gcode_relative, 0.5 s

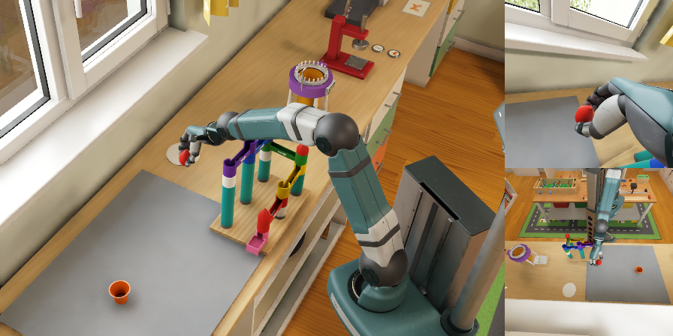R 296 -602 255, 39 -5 -92, -16 -99 -1, 31, tips 15 22 124, 21 68 125, 4 68 125. Base. Camera 854 676 1573, -37 -61 -70, -88 48 5

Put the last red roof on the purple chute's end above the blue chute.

G91 G1 X-102.0 Y19.5 Z48.5 A0.1 B-0.3 C-9.3 S15.9
